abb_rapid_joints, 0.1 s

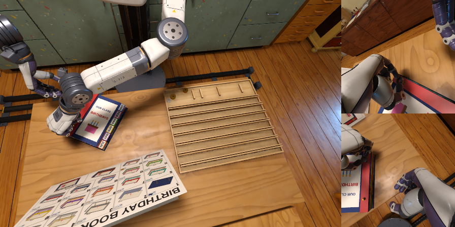R joints 59 49 -63 109 64 -82 104, 529 -153 102, -16 59 -79, 67 -52 -53, 31, tips 15 24 124, 21 70 125, 4 70 125, -13 71 121, -27 73 109. L joints 74 8 -84 61 74 -49 2, 659 -80 65, 0 0 -100, -63 78 0, 5, tips 17 -32 107, 18 -60 109, 7 -44 68, -10 -41 60, -21 -40 54. Torso joints 657. Base. Camera 815 269 656, -40 3 -92, -11 99 8
T_ROB_R: MoveAbsJ [58.7,48.6,-62.5,109.1,64.4,-82.1,103.9], vmax, fine, tool0;
T_ROB_R: g_MoveTo 30.9;
T_ROB_R: Set_thumb [15.1,24.0,124.1];
T_ROB_R: Set_index [20.9,69.5,125.0];
T_ROB_R: Set_middle [3.9,70.3,125.1];
T_ROB_R: Set_ring [-12.6,70.6,121.4];
T_ROB_R: Set_little [-27.4,72.7,109.0];
T_ROB_L: MoveAbsJ [74.5,8.1,-84.1,61.0,73.6,-48.9,2.3], vmax, fine, tool0;
T_ROB_L: g_MoveTo 5.3;
T_ROB_L: Set_thumb [17.5,-31.7,106.9];
T_ROB_L: Set_index [18.3,-60.2,108.7];
T_ROB_L: Set_middle [6.6,-44.0,67.8];
T_ROB_L: Set_ring [-9.9,-41.4,59.7];
T_ROB_L: Set_little [-21.1,-39.9,54.4];
Set_torso [657.4];
Set_base [0.0,0.0,0.0];

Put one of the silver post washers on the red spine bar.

T_ROB_R: g_MoveTo 30.8;
T_ROB_R: Set_thumb [15.1,24.1,124.1];
T_ROB_R: Set_index [20.9,69.6,124.8];
T_ROB_R: Set_little [-27.3,72.7,109.0];
T_ROB_L: MoveAbsJ [74.2,8.2,-84.1,61.1,73.5,-48.7,2.2], vmax, fine, tool0;
T_ROB_L: g_MoveTo 0.0;
T_ROB_L: Set_thumb [17.5,-34.3,105.3];
T_ROB_L: Set_index [18.9,-56.2,106.7];
T_ROB_L: Set_middle [6.6,-44.0,67.9];
T_ROB_L: Set_ring [-10.0,-41.9,59.1];
T_ROB_L: Set_little [-20.7,-40.4,54.0];
